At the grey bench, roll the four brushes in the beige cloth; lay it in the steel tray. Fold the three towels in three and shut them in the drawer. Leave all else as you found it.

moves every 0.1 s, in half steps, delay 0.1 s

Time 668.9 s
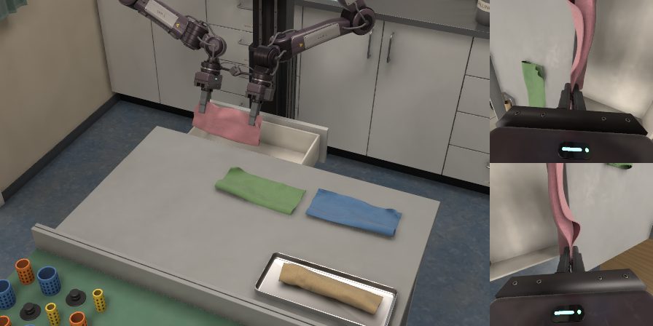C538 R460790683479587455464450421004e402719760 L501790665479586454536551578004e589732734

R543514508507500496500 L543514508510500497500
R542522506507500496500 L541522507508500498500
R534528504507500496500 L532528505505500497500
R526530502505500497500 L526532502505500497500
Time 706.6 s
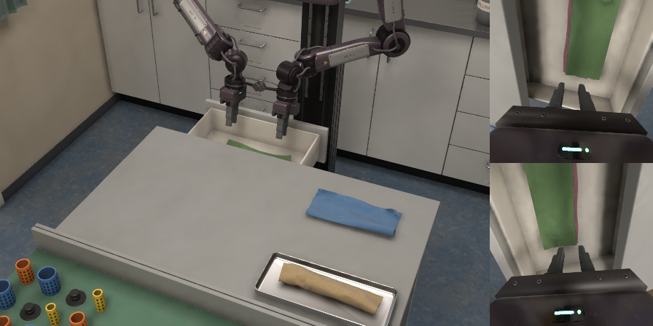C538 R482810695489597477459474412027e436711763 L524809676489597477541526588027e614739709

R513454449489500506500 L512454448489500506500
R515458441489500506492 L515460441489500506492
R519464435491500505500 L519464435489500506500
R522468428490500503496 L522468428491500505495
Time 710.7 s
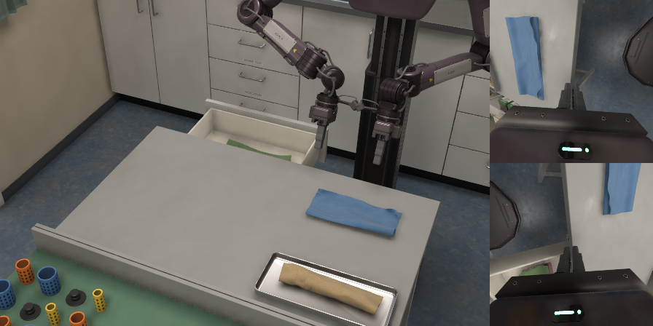C538 R550793637482591462462458418005e504719720 L592793617482591462538542582004e681737679

hold
hold
R503500464 L499498466
R506500428 L500500429
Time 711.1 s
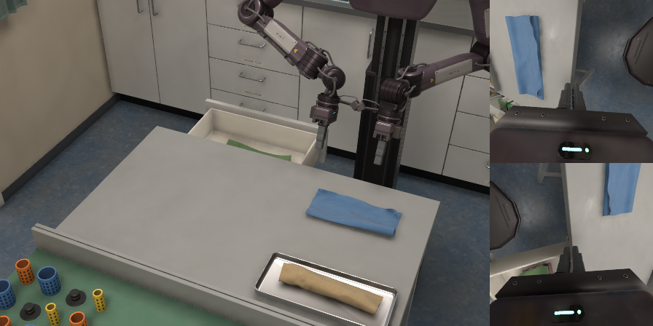C538 R550793637482591462462458418005e504719720 L592793617482591462538542582004e682737679

R507500414 L500502418
R506500416 L499502420
R506500424 L499502428
R505500431 L499500432
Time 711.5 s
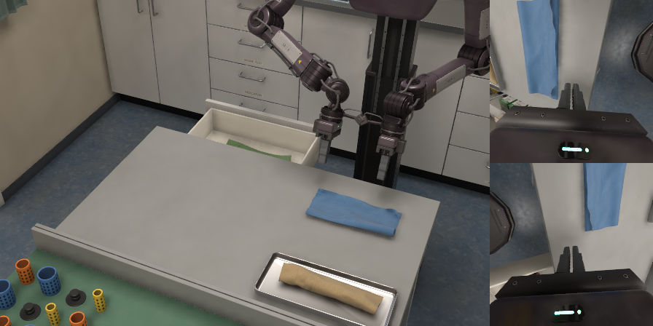C538 R552793617482591462462458418005e512723708 L591794598482591462538542582004e672739678

R503500435 L497500437
R499502436 L497502440
R497504437498500501500 L495506441
R497506437 L495508441
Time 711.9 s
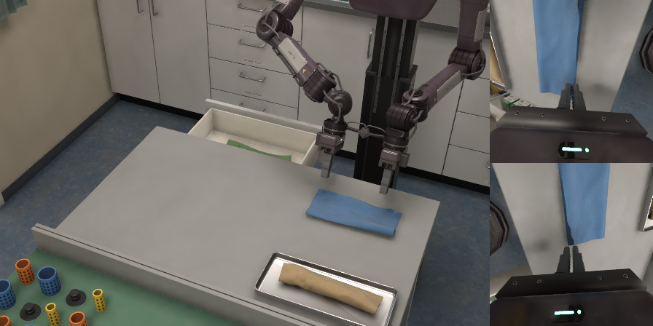C538 R552794602482591462462458418005e518722697 L591795584482591462538542582004e663740673

R497510440 L494510444e461494462
R497514445 L494512448e461492462
R497516458 L495514462
R498518471 L497516474
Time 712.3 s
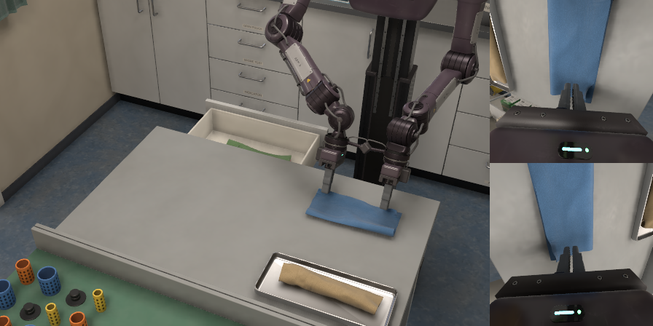C538 R551798589482591462462458418005e525719686 L589798572482591462538542582004e655739665

R499518487 L497516486
R500516496 L499516494
R497518499 L502518499
R498518501 L500518500
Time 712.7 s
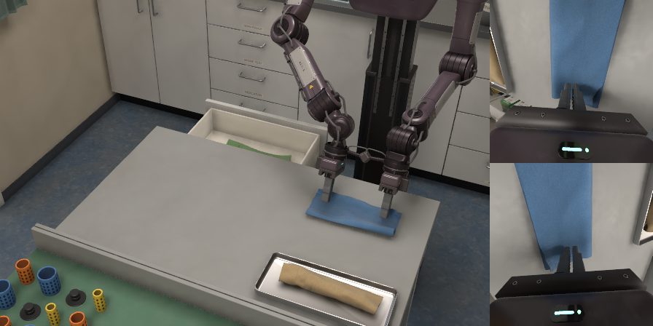C538 R550802586482591462462458418005e529718682 L589802568482591462538542582004e653738662

R501512502 L500512500
hold
hold
R499496503
hold
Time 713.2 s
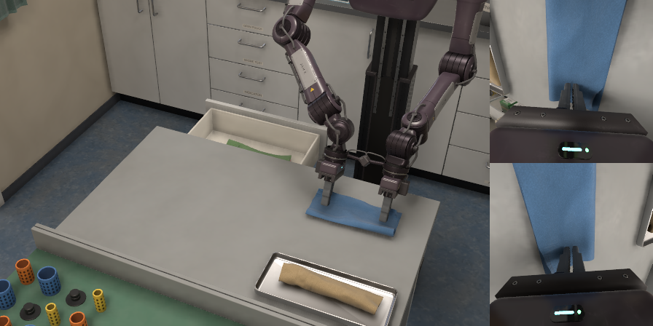C538 R550804585482591462462458418005e530718681 L589804568482591462538542582004e652737661

hold
R499498503 L499498503
R498498505 L498496505
hold
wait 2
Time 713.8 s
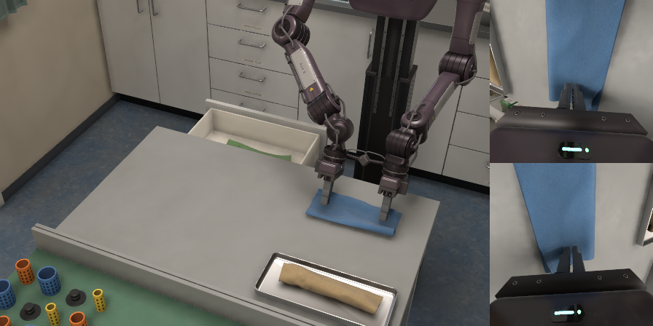C538 R550804586482591462462458418005e530718682 L589804568482591462538542582004e652738661

hold
R500500500 L500500500
L500500500
R501500502 L500500500
R499500503 L501500502
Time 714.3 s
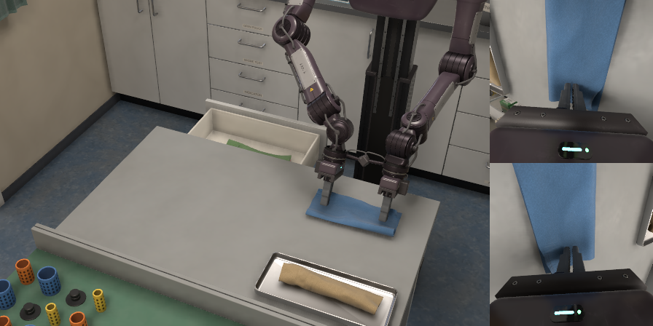C538 R550804585482591462462458418005e530718682 L589804568482591462538542582004e652737661

R499502503 L499500503
R498502501 L498502501
hold
L501502502
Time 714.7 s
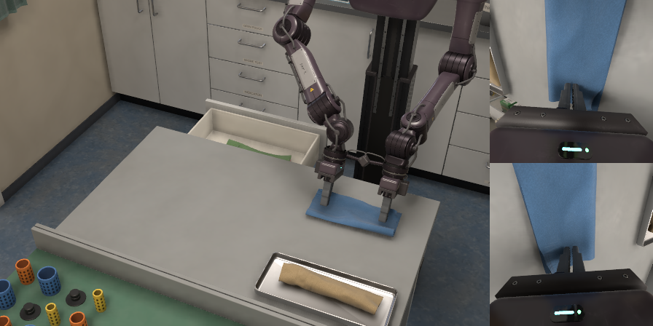C538 R550805585482591462462458418004e530718681 L588805568482591462538542582004e652737661

R498502505 L500502504
R497504511 L499502510
R496504514 L497504515
R496504518 L498504517
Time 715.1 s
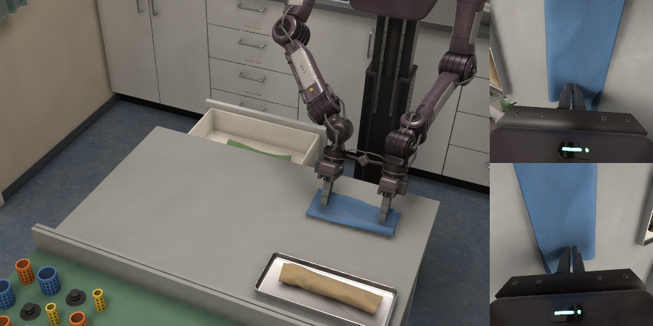C538 R550805586482590461462457418004e530718682 L588805569482590462538543582004e652737661

R495506521 L498506517
R494508522 L497506520
R493508524 L496506523
R493510529 L496508525
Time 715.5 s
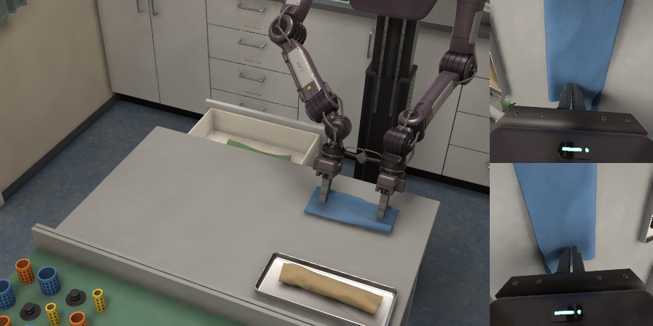C538 R549805589482590461462457418004e527719684 L587805572482590461538543582004e653738663

R491512533 L494510531
R490512535 L494512535
R490514540 L495512537
R491516542 L494514538
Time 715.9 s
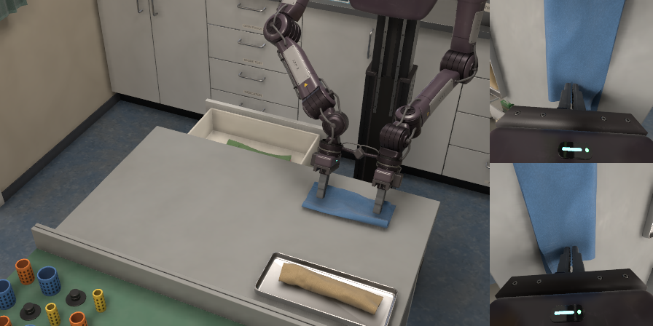C538 R548805594482590461462457418004e523720689 L586805577481590461538543582003e655739665

R490518544 L493516541
R487520546 L495518544
R486520549 L494518547
R487522551 L494520547
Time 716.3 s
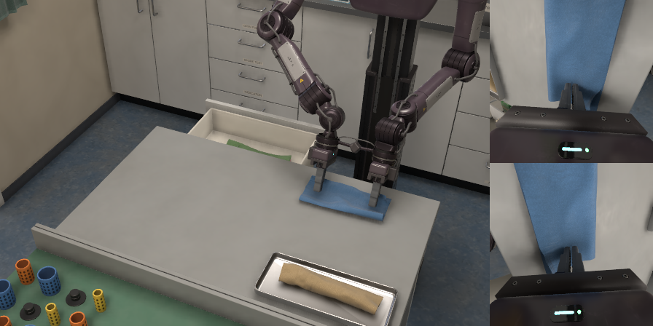C538 R547805601482590460462456419003e519721695 L584805584481590460538544581003e657739669

R487524551 L494522547
R487524551 L496522546
R487524551 L496522546
R489526550 L496524543
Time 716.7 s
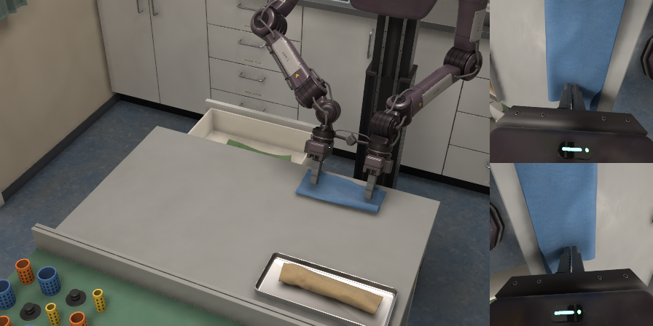C538 R544805610482590460462456419003e514721701 L582805593481590460538544581003e659740672

R489526547 L496524543
R490526544 L498522542
R489524543 L498522538
R491524542 L499522535
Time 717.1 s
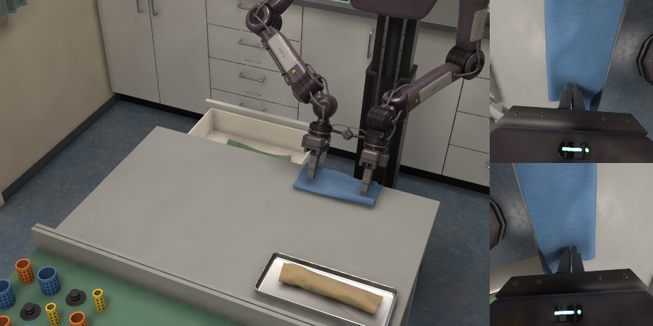C538 R543805617482590460462456419003e510721707 L580805600481590460538544581003e662740674

R493524536 L500522532
R493522533 L500520530
R493522533 L503518526
R494520531 L502518524
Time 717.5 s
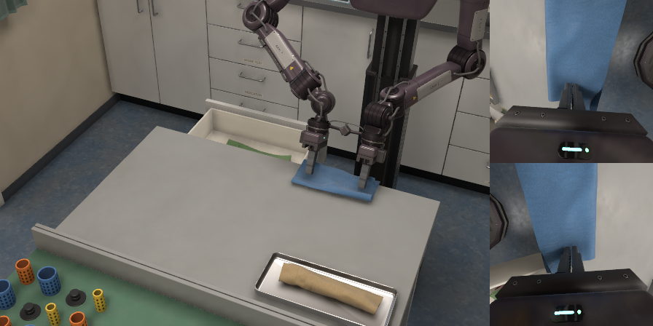C538 R542805621482590460462456419003e507720711 L579805604481590460538544581003e663740675

R495518528 L504516523
R496518525 L503516521
L503514514
R499516514 L506514510
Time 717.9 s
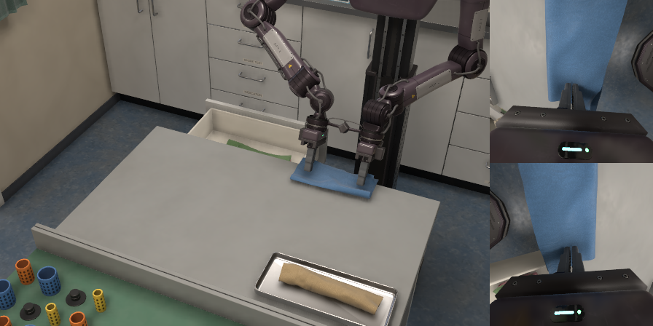C538 R542805625482590460462456419003e506719713 L579805607481590461538544582003e664740675

R498514513 L507512508
R500512512
hold
hold
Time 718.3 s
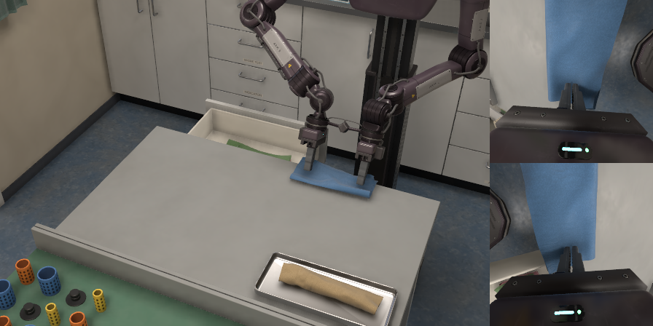C538 R541805625482590461462457418004e506719714 L579805608481590461538543582003e664740676

hold
hold
L502492503499500498505
L503484505497498499506
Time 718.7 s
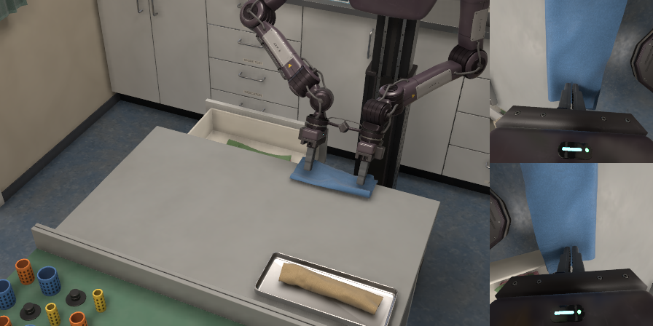C538 R541805625482590461462457418004e506719714 L579805608481590461538543582004e664740676

L501478502
L502480504496500502512
L503484510489500504500
L509488520483500507509
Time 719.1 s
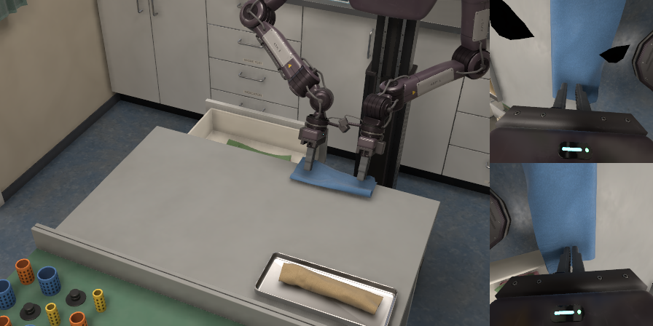C538 R541805625482590461462457418004e506719714 L579801609481589458537546580016e667740675

L519492538482500508500
L524494551480500509509
L524496551478500510500
L520500544478500510514
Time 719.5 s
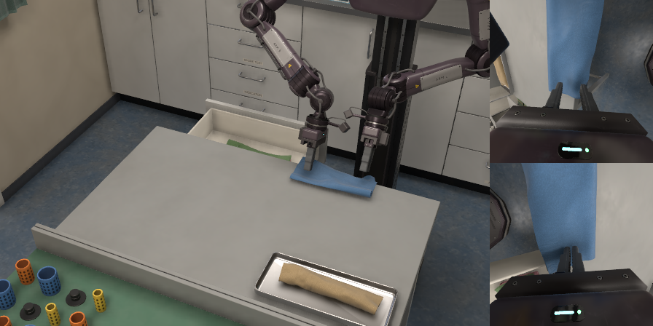C538 R541805625482590461462457418004e506719714 L583799617475580446534560573034e676738674

L516516532480500509500
L511530524480500509516
L507534512483500507500
L502532504487500505518
